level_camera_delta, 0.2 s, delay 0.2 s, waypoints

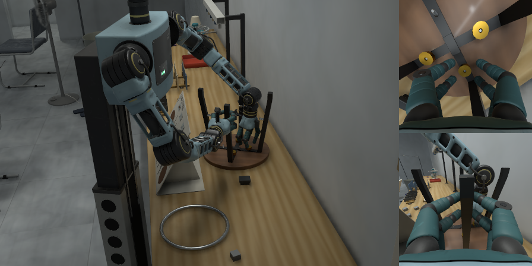R 68 775 1641, 35 0 94, 94 0 -35, 12, tips 18 -13 129, 19 15 130, -19 15 130, -19 -13 129. L 162 963 1771, -8 100 6, 68 0 74, 35, tips 18 26 131, 19 -25 131, -19 -26 131, -19 25 131. Base. Camera 1025, -2 46 89, 100 5 0

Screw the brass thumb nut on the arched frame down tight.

R500500500500502499488t500533478i500450447m500451448r500547451 L487504500501452500501t500500500i500500500m500500500r500501500 B500500500
